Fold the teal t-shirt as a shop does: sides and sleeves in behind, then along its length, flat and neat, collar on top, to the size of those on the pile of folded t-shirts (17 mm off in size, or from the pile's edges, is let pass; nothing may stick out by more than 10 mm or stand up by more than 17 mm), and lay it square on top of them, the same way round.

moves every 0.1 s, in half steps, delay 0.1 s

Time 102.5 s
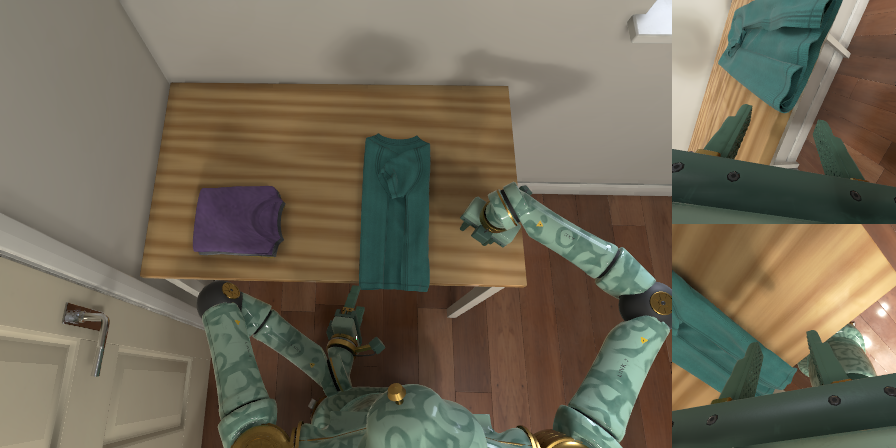C572 R572776334493600505581509442049e630718283 L505802300528546584514585449067e433746288

L496508498525518504496e483516485
L496508498523516504500e483512485
L497508500520516503500e485512487
L497506500518514502500e485510487
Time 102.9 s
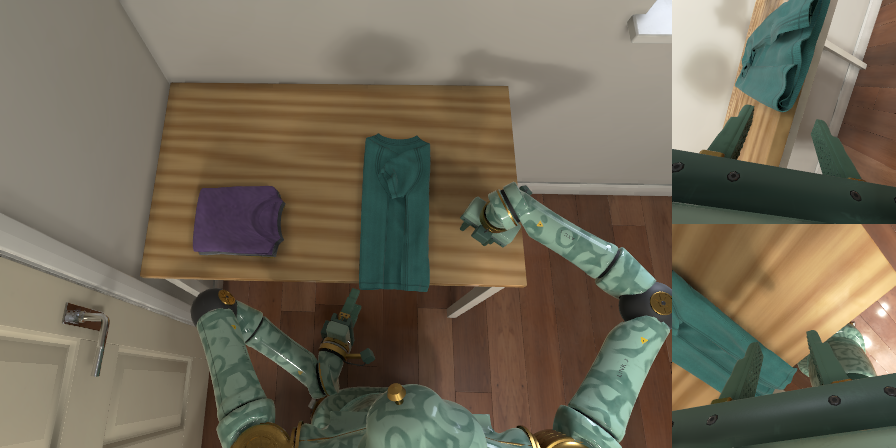C572 R572776334493600505581509442049e630718283 L504804300538532587506593464063e430750284

L496508498518514502497e485512487
L496506498516512502500e488508490
L496506498514510503500
L499502499513508502500e493504493
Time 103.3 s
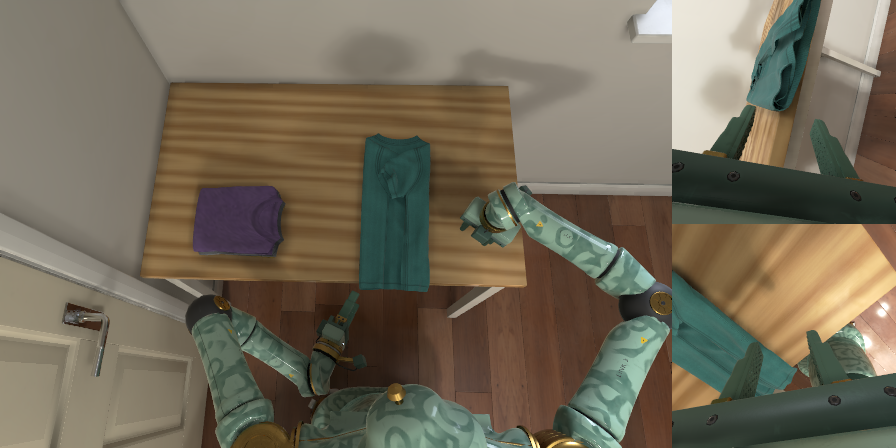C572 R572776334493600505581509442049e630718283 L503805300546521586501597476060e427752282

L500502497510508502500
hold
L500500500
hold
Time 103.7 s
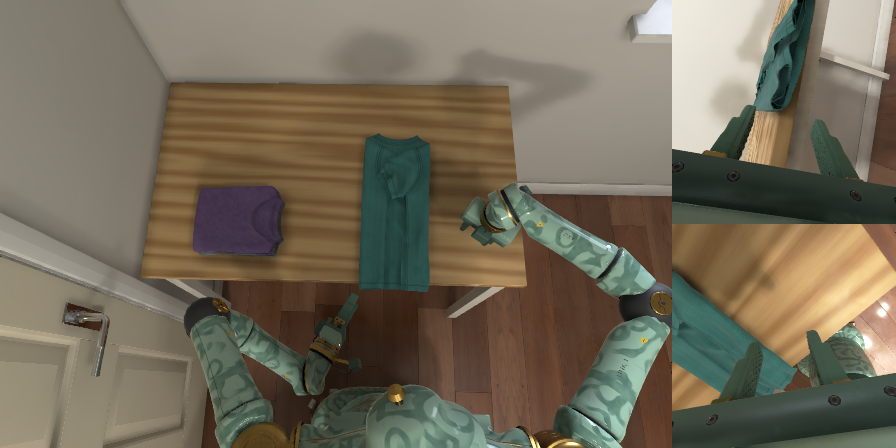C572 R572776334493600505581509442049e630718283 L503806300550516585499598483060e426752281

hold
hold
R497502497500500503500
R489508494500502506500
R476516489497504511500
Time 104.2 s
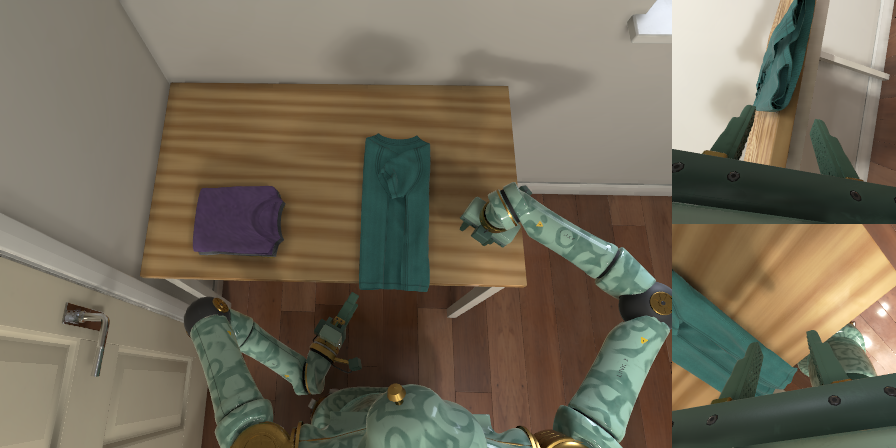C572 R572776334492600505581509442049e630718283 L503806300550516585499598483060e426752281

R462524480495506518500e504518499
R450530473494508525500e509524495
R439534467492512532500e513534491
R428534458487518539500e512542489
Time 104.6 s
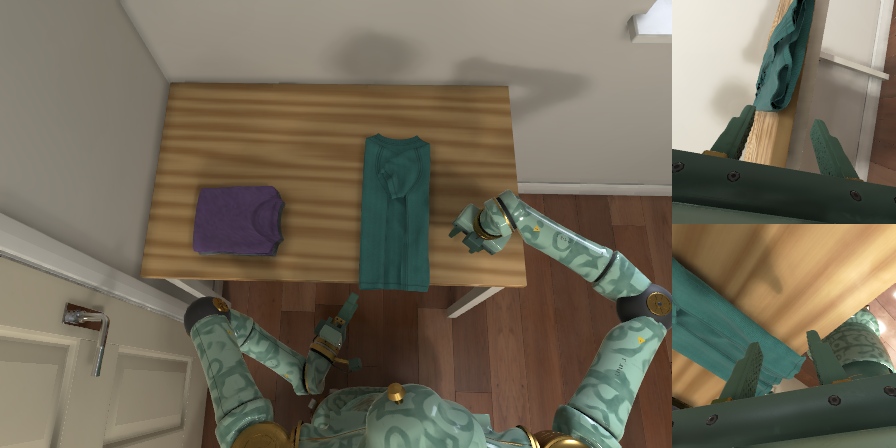C572 R565782331480598502577517438049e630722283 L503806300550516585499598482060e426753281

R418530448483524546500e513548485
R410522442477528552500e515552481
R407510439470534556500e515556478
R407498439463542560500e518558472
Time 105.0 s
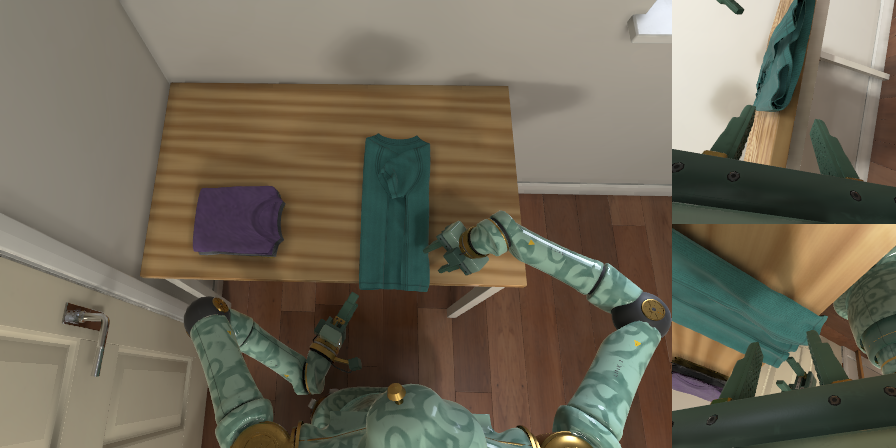C572 R547788320450586497557530424049e633732280 L503806300550516585499598483060e426752281

R411482441456548561500e518560467
R422470447447554563500e518560461
R436460458440558565500e520558457
R454456472433562563500e519558452
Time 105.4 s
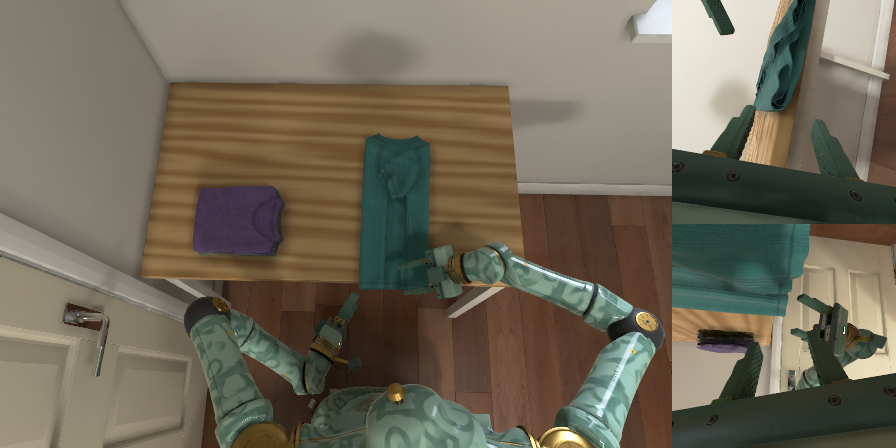C572 R529785308417555497516518403049e636744274 L503806300550516585499598483060e426752281

R474456486426562561500e517556448
R493462498422562560500
R511474506420564555500
R529488511419564551500
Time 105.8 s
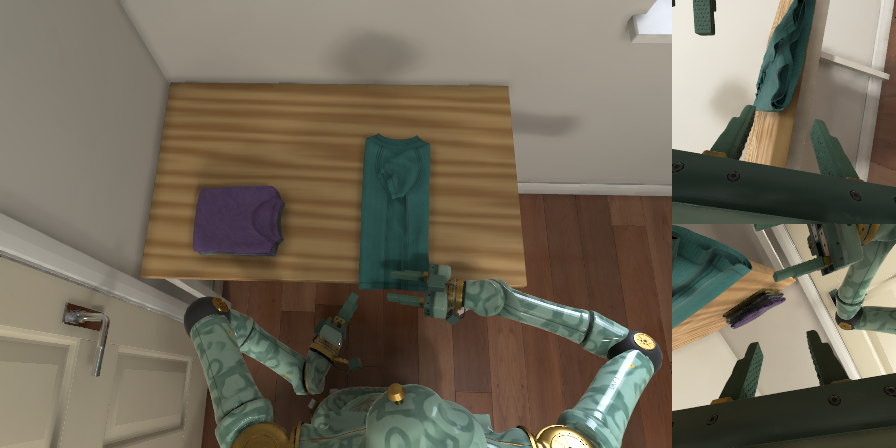C572 R522777305404518520475463410049e640755264 L503806300550516585499598483060e426752281

R542502513421562547500e516536444
R552518512424560544500e513530447
R558530506431556540500e512524448
R562538499437554535500e510520449
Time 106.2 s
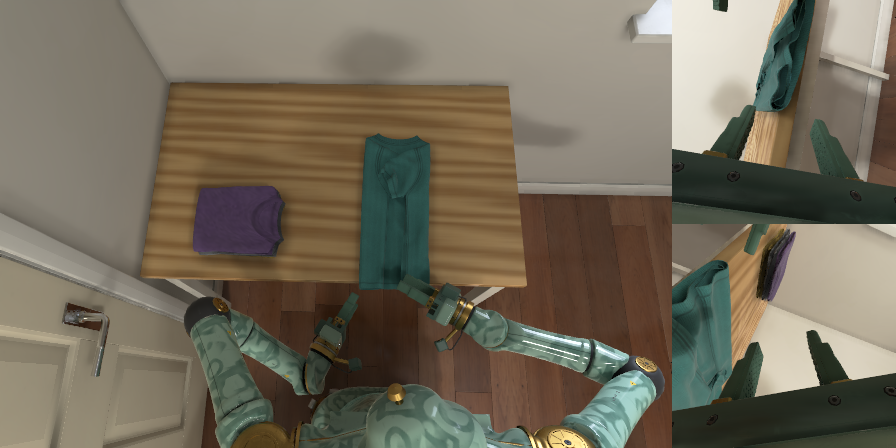C572 R531777307417508555467413463049e643762252 L503806300550516585499598482060e426753281

R563544491441550528500e510516455
R559546484447544522500e508512459
R553544480454540518500e507510466
R546538479463534516500e505506470
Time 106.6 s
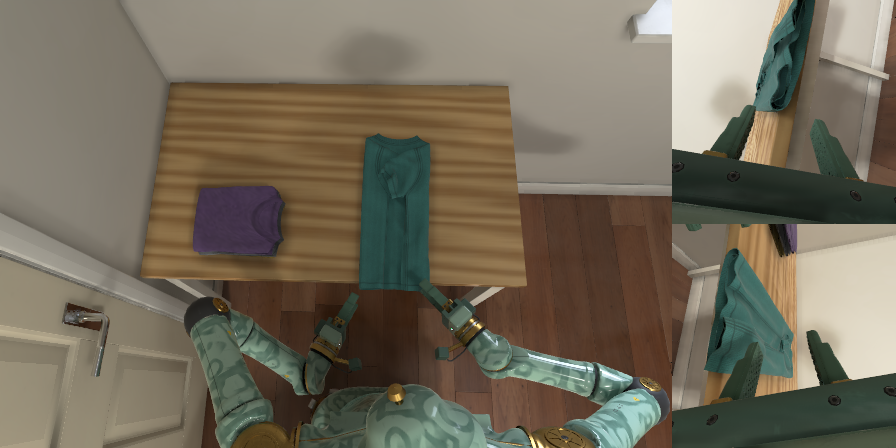C572 R544786306439521576484402515049e646765242 L503806300550516585499598482060e426753281

R537532479471528510500e504504477
R529524481479522506500
R520516487484516504500
R510508493491508503500
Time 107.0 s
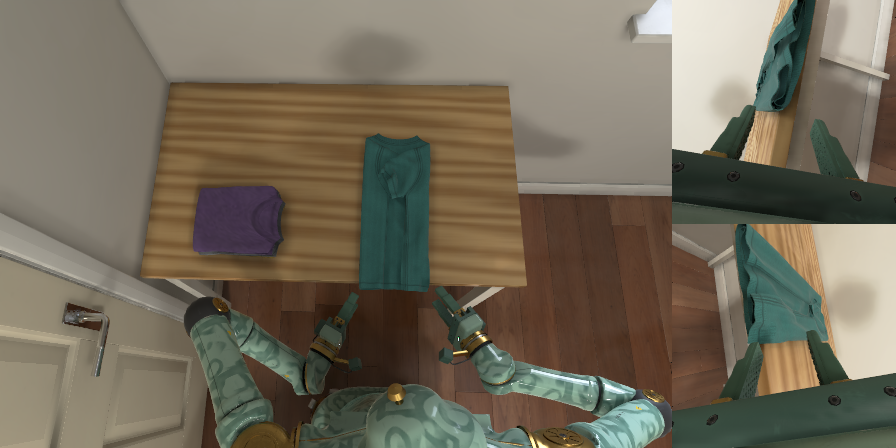C572 R552793302453535581499408539049e647766237 L503806300550516585499598483060e426752281

R503502497
hold
hold
R497504497503502500500 Le492506491
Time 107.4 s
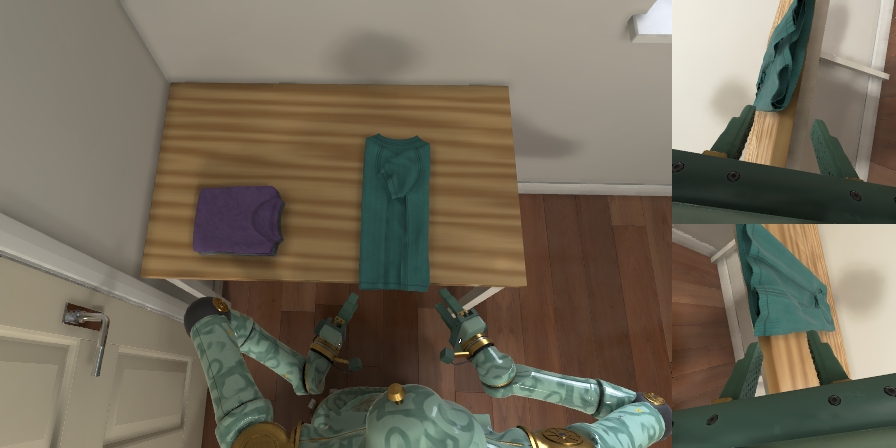C572 R554794301456537581501409542049e647766236 L503806300550516585499598483060e426753281

R496510496507502499500 L501498501
R495516494510502499500 L501498501500498500500e490508490
R495518494510502499500 L504498502e492510488
R492518494513502499500 L503500500500498500500e493512490
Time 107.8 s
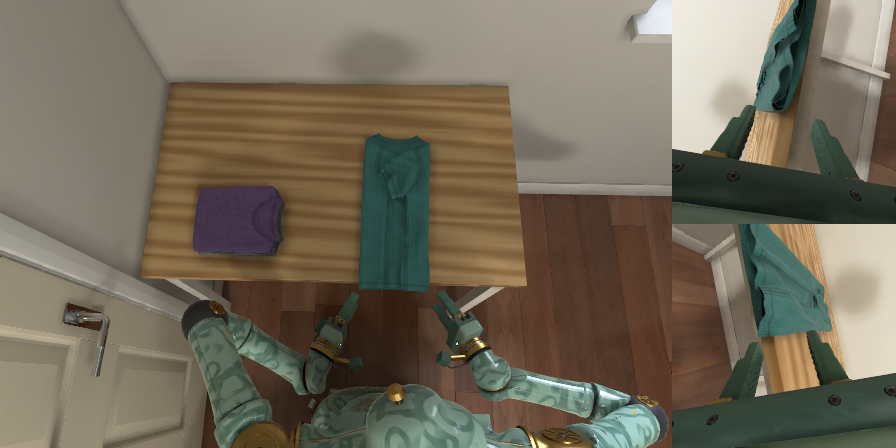C572 R553797300457533584501407538049e646769234 L503806300549516586499598483060e425754280

R493518496513502499500 L504498502500498500503e495510491
R493518496511502498500 L504498502500498500500e496510490
R494516497510502499503 L504498502e496508490
R496516498510502499500 L504498502500498500500e496510490
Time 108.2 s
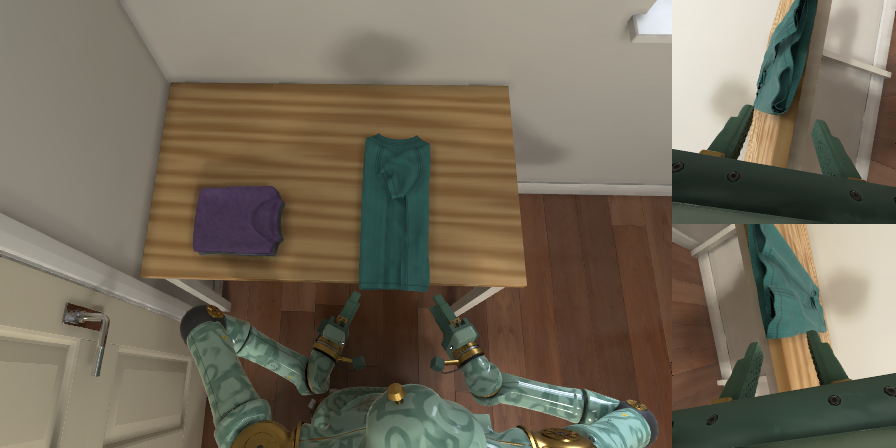C572 R551801299459526587501404529051e643773232 L504806301548516586499598483063e423756277

R494514500510502499505 L504498502e496512490
R496512501508502500500 L504498502500498500500e497510491
R496512501508502500505 L503498500500498500500e497510491
R496510501507502499500 L504498502500498500500e496510490
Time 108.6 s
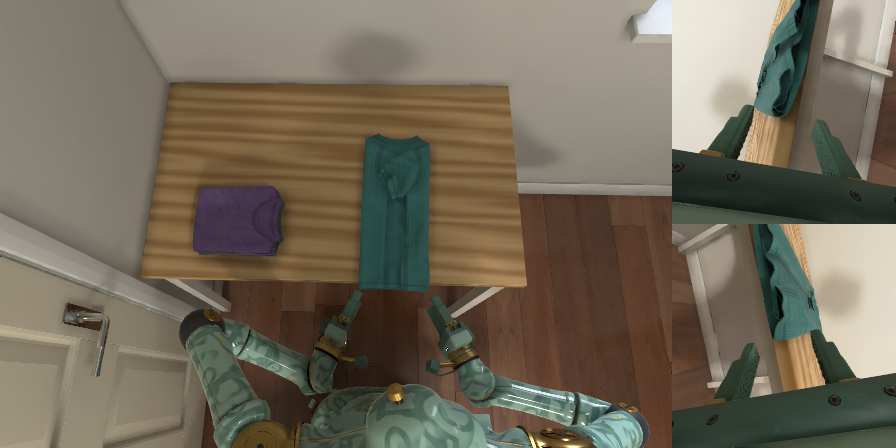C572 R550804300460520589501403523062e640776230 L505805301547516587499598483063e422758275

R496508501507500499503 Le496510490
R497506503506500500500 L501500501500498500500
R499506501 Le496508490
L503498500
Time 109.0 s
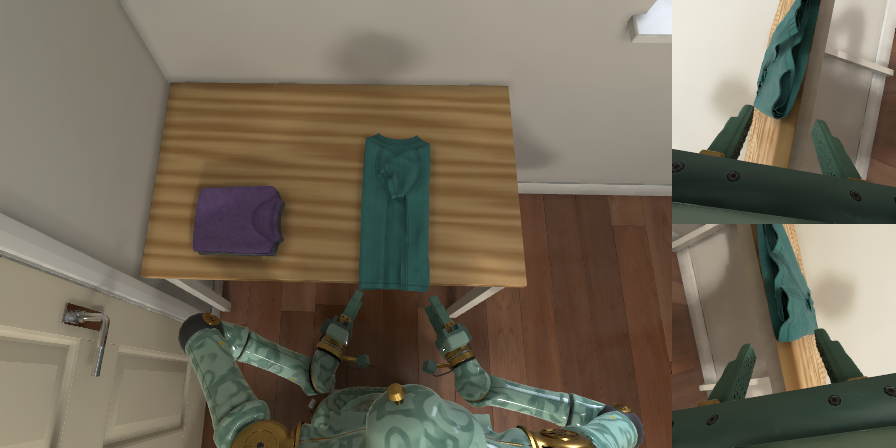C572 R550806300460516590501402518065e638778229 L506805301546516588500598483063e422760274

R500500500501500499500
hold
hold
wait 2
R495500510 L504498507
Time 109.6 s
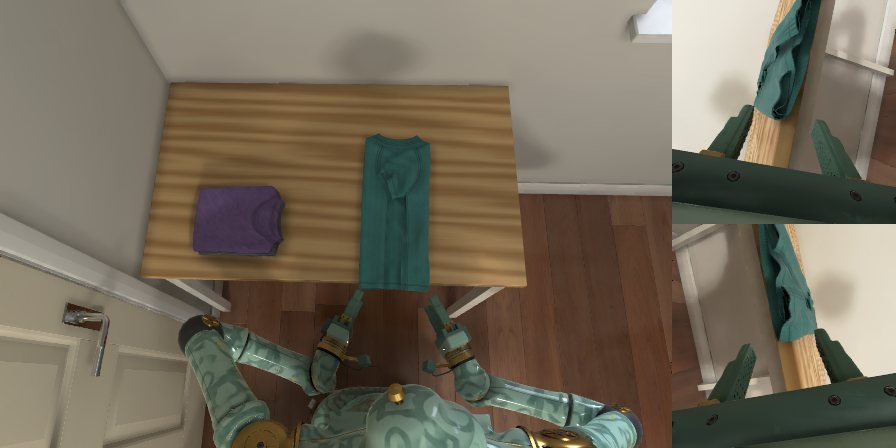C572 R550806300461516590500402517065e638778229 L506805301546516588500598483063e421761273

R488500519 L509498516
R485498525 L512500522
R486498524 L513500520
R486500524 L512498519
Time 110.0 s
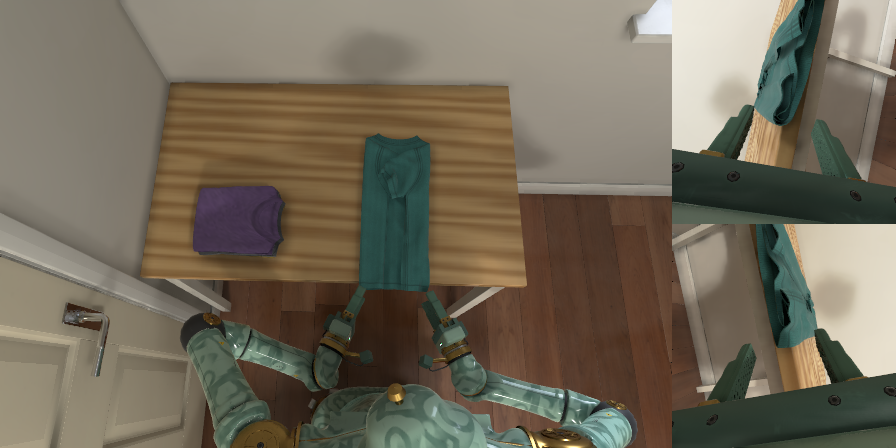C572 R548806304461516591500402517065e636780232 L508805304546516588500598483063e423760274

R486500524 L512498519
R488498525 L513500520
R488498522 L512500519
R493500512 L507498510
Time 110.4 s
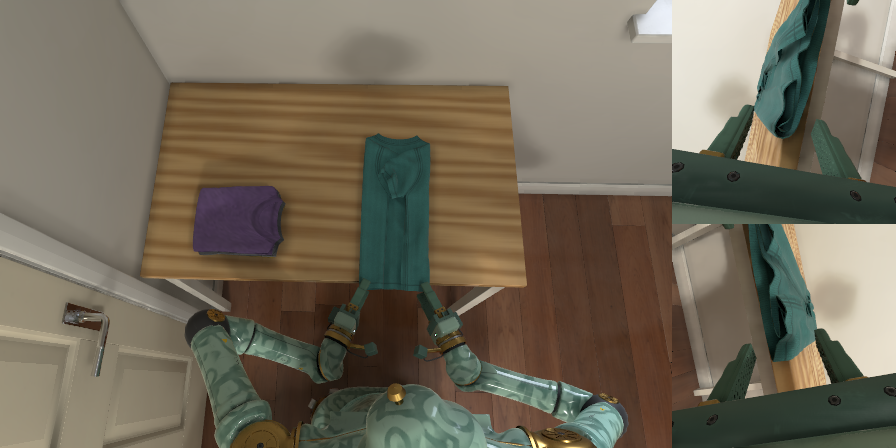C572 R545806309461516591500402517065e633782235 L510805309546516588500598483063e425760276

hold
L500498500
R500498500500500500491 L500500500500500500492
R500498500
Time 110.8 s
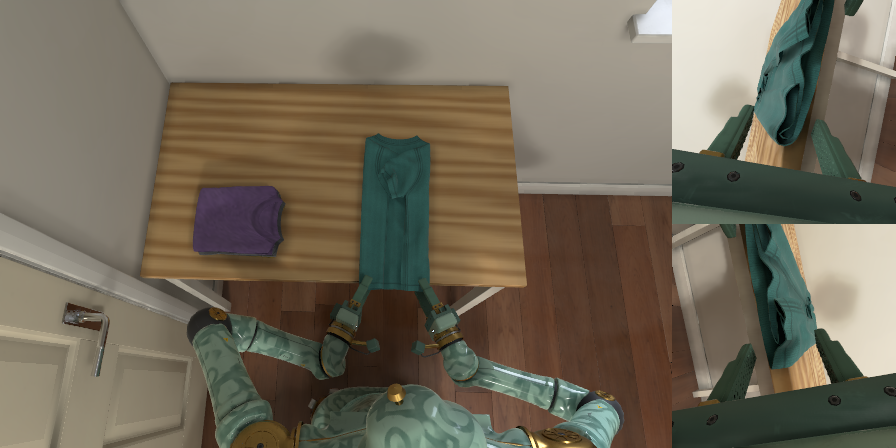C572 R544806311461516591500402517065e632782236 L511805310546516587499598483063e426760277

L500500497
L500498497
hold
hold
R500500497500500500490 L500500500500500500491
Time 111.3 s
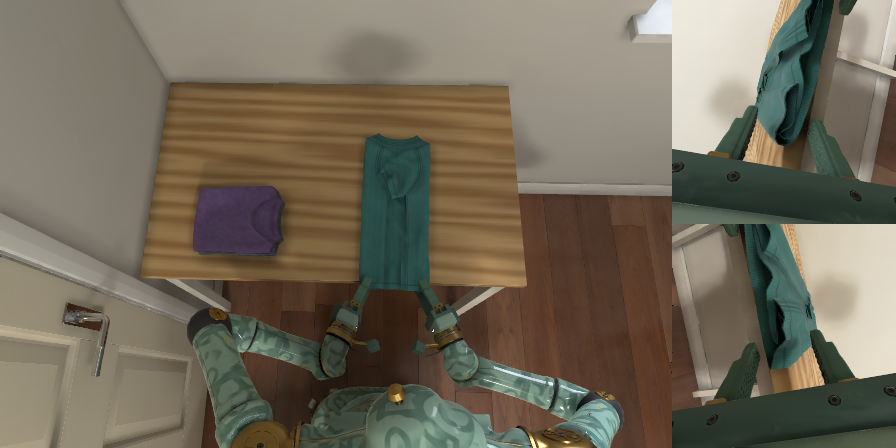C572 R544806311461516591500402517056e632782236 L511805310546516587499598483055e426760277

R500498497
hold
L500498497
R500498500500500500491 L500498497500500500491
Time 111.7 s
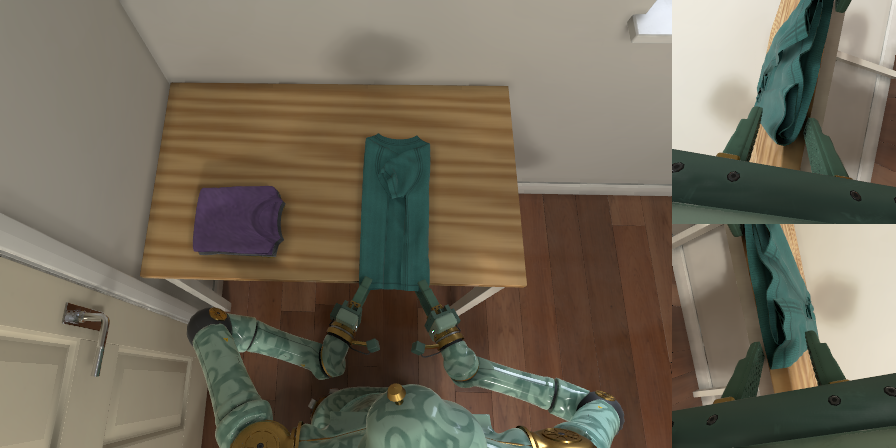C572 R544806310461516591500402517046e632782236 L511805310546516587499598483046e426760277

hold
hold
R500498497500500500491 L500500500501500501490
hold
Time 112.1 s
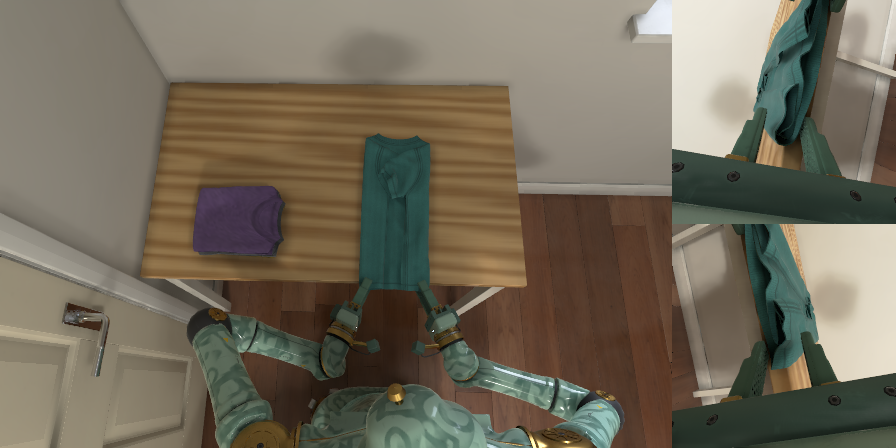C572 R544806311461516591500402518037e632782236 L511805310546516587499598482037e426760276

L500498497500500500500
R500498500500500500491 L500498497500500500491
hold
R501498499
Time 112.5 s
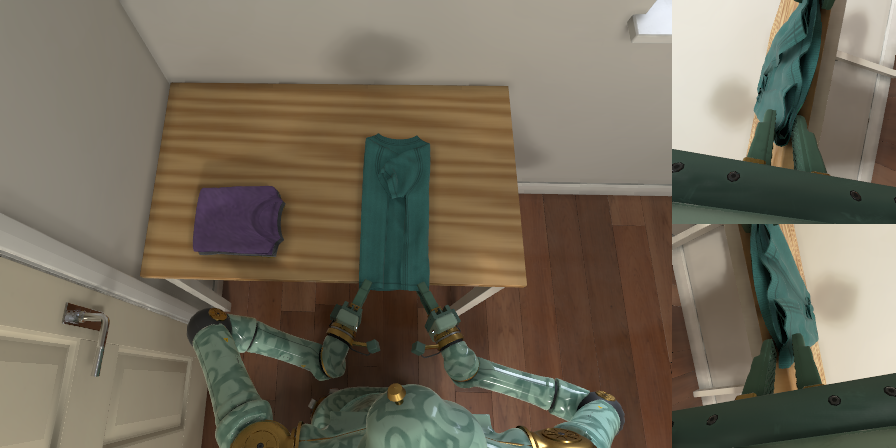C572 R544806310461516590500402518019e632782236 L511805310546516588499599483018e426760276

R500498497
hold
hold
hold
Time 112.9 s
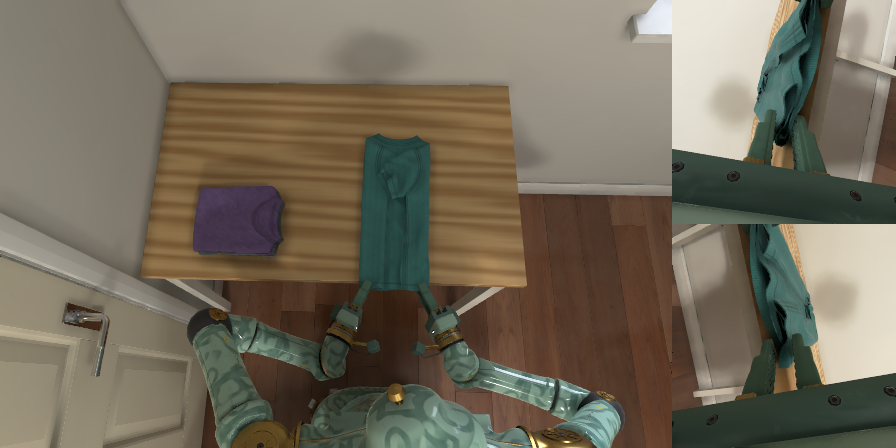C572 R544805310461516590500402518019e632782236 L511805310546516588499599483018e426760276

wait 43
R500498500500500500491 L499498499500500500491
hold
R500498500501500501497
L501500499
R500500497500500500505
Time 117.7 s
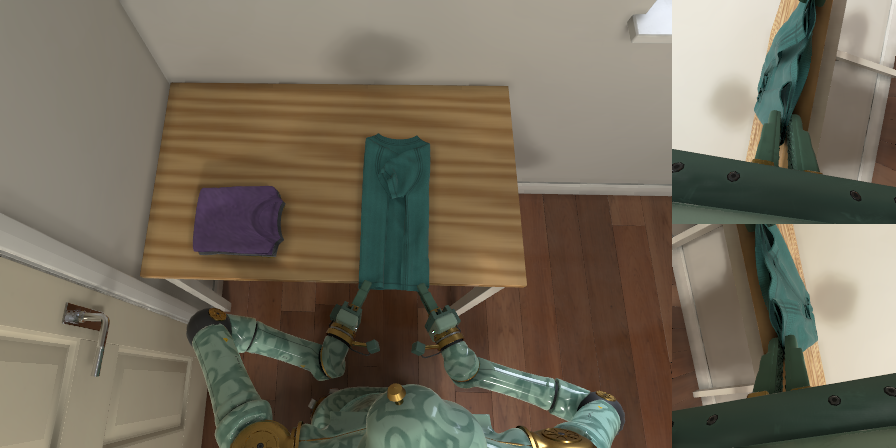C572 R544805310461516591501402517005e632782236 L511805310546516588499599483009e426760276

hold
hold
R500498500500500500497
hold
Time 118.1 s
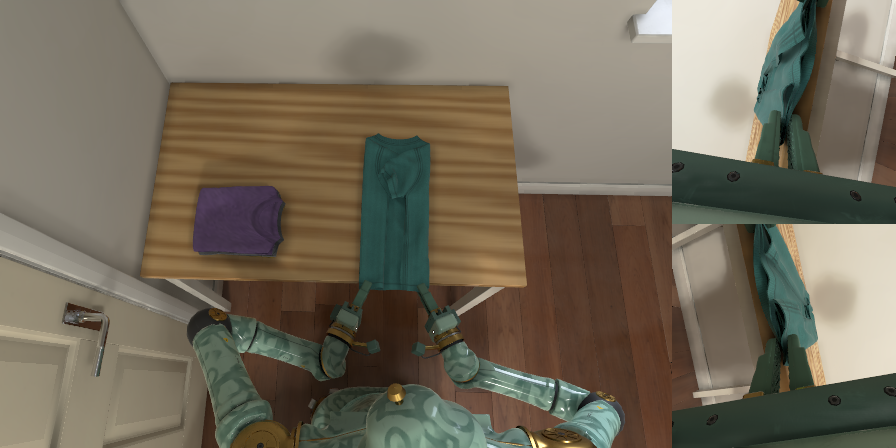C572 R544805310460516591501402517010e632782236 L511805310546516588499599483009e426760276

hold
R500500500500500500504
hold
hold
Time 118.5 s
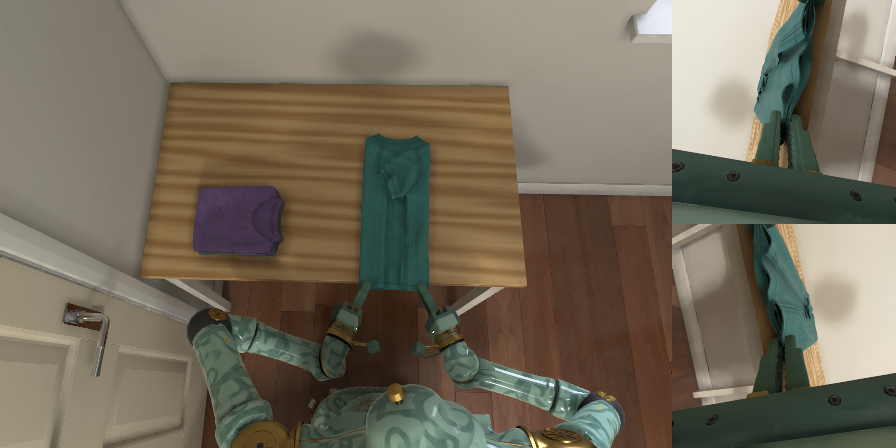C572 R544805310461516591501402517009e632782236 L511805310546516588499599483009e426760276

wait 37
R501498499500500500495 L500498500500500500495
L499498499500500500495
hold
R499498499
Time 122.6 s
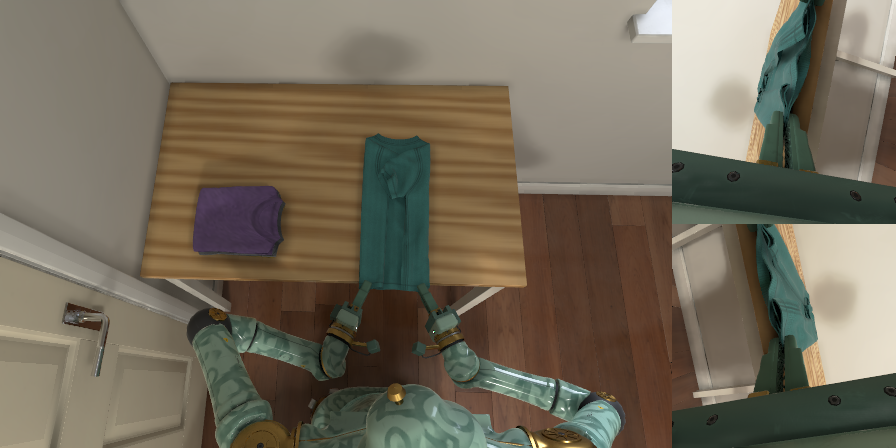C572 R544805310460516590501402517004e632782236 L511805310546516588499599483004e426760276

hold
L501500499500500500490
hold
hold
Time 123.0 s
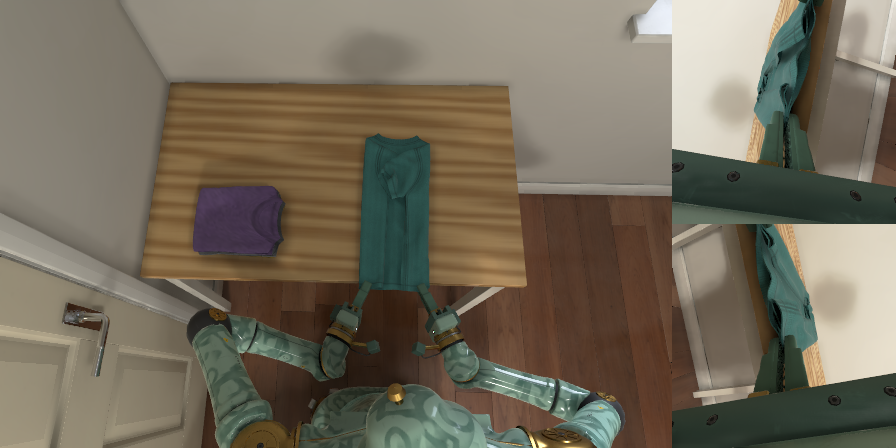C572 R544805310461516590501402518004e632782236 L511805309546516588499599483004e426760276

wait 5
R501496501494500500500 L499494501493500498500e500488508
R501490501486500500500 L499490501486500500500
R501484501479500501500 L500486503479500501500
R499482501476500501500e509484524 L500482503476500501500
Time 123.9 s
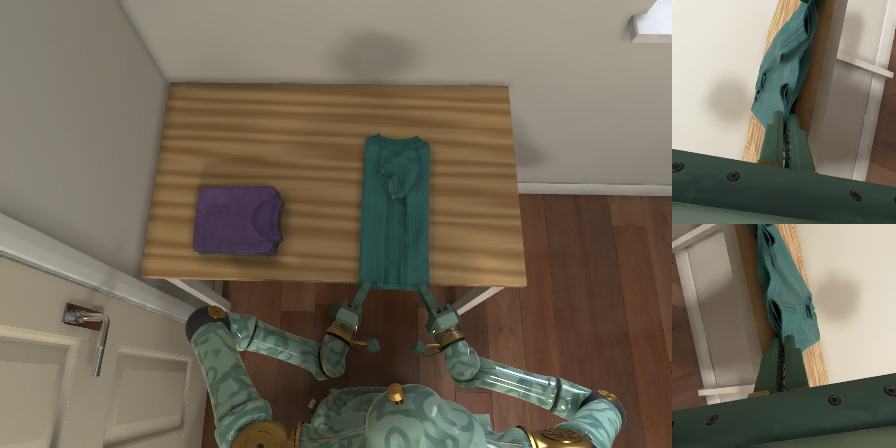C572 R544804310461520590501403522004e633781237 L511804310546520587499598478004e425758278

R500478503473500501500e507482531 L500476503472500502500
R500476503470500500500e506482533 L500476503469500502500
R500474503469500502500e505482534 L501474504469500502500
R499474501469500502500e502480537 L501472504470500500500
